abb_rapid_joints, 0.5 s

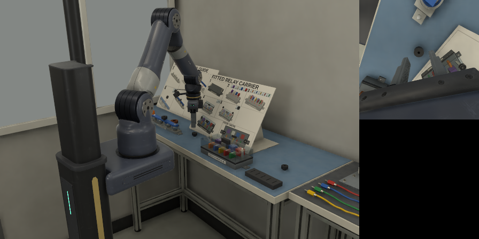R joints -18 45 91 0 44 -115, 484 139 65, -1 0 -100, 74 68 -1, 42. Torso joints 538. Base. Camera -637 -1034 636, 63 71 -32, 74 -67 -3
MoveAbsJ [-18.1,44.9,91.3,-0.1,44.3,-114.5], vmax, fine, tool0;
g_MoveTo 42.3;
Set_torso [538.0];
Set_base [0.0,0.0,0.0];

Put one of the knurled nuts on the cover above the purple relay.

MoveAbsJ [-17.7,47.5,91.4,-0.1,41.5,-114.9], vmax, fine, tool0;
Set_base [0.1,0.1,0.0];
